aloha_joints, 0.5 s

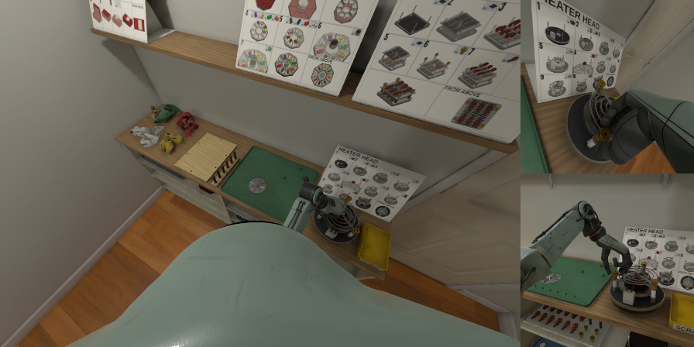R joints 36 0 112 -30 -90 52, 389 -344 1011, 1 0 -100, -7 -100 0, 31, tips 20 31 149, 31 81 150, 8 81 150, -14 48 80. Torso joints 839. Base. Camera 101 -7 1807, 56 -5 -83, -10 -100 0
[0.637, 0.004, 1.953, -0.532, -1.569, 0.906, 0.27, 0.020, 0.031, 0.149, 0.031, 0.081, 0.150, 0.008, 0.081, 0.150, -0.014, 0.048, 0.080, 0.839, 0.000, 0.000, 0.000]

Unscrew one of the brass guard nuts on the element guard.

[0.570, 0.144, 1.787, -0.679, -1.867, 1.364, 0.27, 0.020, 0.031, 0.149, 0.031, 0.081, 0.150, 0.008, 0.080, 0.150, -0.014, 0.048, 0.079, 0.839, 0.000, 0.000, 0.001]
